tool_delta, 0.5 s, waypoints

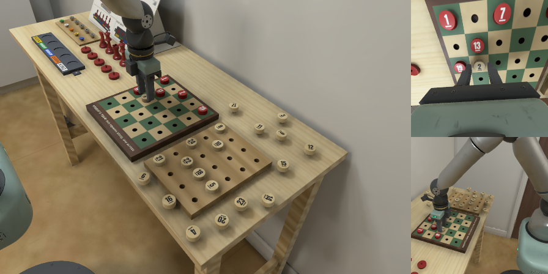R -154 541 772, 0 100 0, 63 0 -78, 37. Camera 588, 2 68 74, 100 -4 0

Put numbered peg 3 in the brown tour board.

R533539480500500500500
